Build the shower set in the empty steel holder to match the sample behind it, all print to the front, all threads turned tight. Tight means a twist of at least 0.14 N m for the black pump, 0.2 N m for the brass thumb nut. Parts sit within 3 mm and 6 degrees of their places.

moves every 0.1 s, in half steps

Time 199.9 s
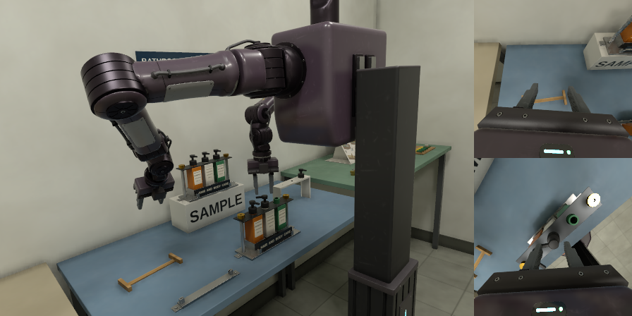C512 R519593526500600500599500512044e567485568 L423583490464577553582500557060e448490386

R503498500501394502500
R504500499500392500500e480472488
R504500499500392500500
R503498500500394500500
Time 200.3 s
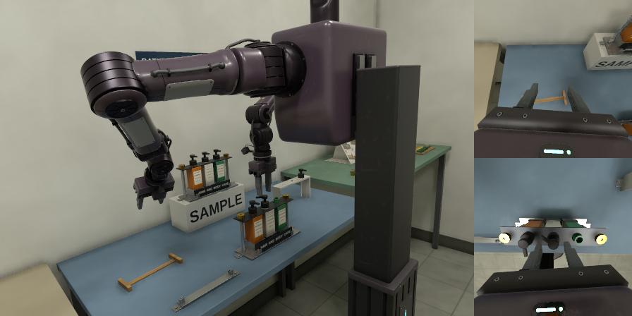C512 R520593526500600500559500580044e564478566 L423583490464577553582500557060e448490386

R503498500500394500500e499494498
R503498500498394501500
R504498499500394500500e501504502
R503498500500394500500
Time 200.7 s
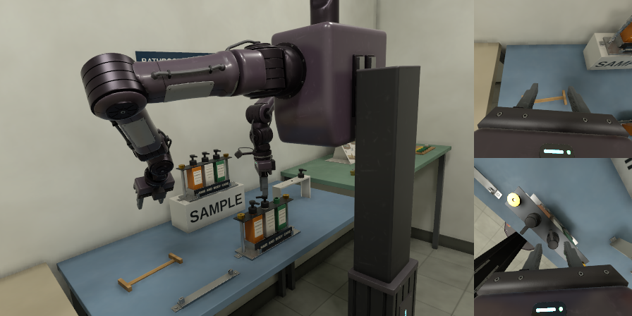C512 R520592526500600500483500599044e563477566 L423582490464577553582500557060e448490386

R503500500500394500500e496500498
R501508502500402500500e504514505
R503548500498440501500e498556504
R503582500498478501500e496580501 Le495496507
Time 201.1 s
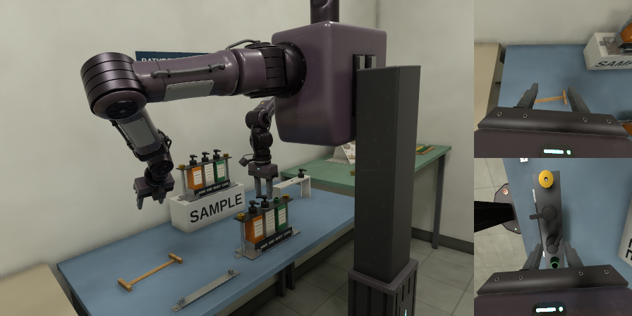C512 R519600526500600500433501574044e563482566 L423583490464577553582500557060e448490386

R506562500e495556497
R503522500e497522497
Le500506500
R503498497500500500482
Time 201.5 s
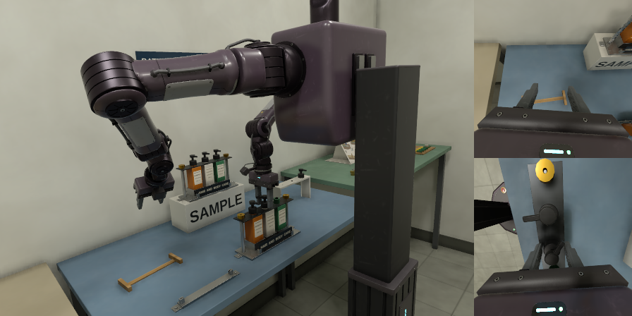C512 R519605527500600499432500574044e563489566 L423583490464577553582500557060e448490387

hold
hold
hold
hold
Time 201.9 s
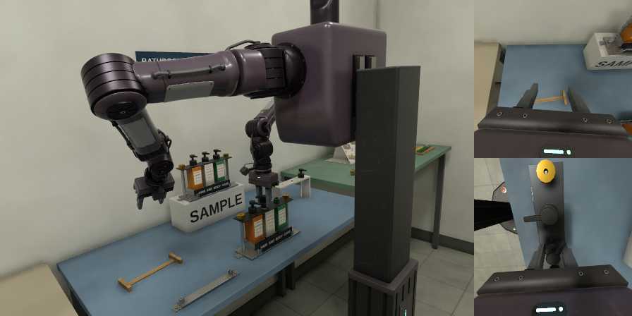C512 R519605526500600499432501574031e563490566 L423583490464577553582500557060e448491386

hold
hold
R504500499501500502493
R503500500501500502504
hold
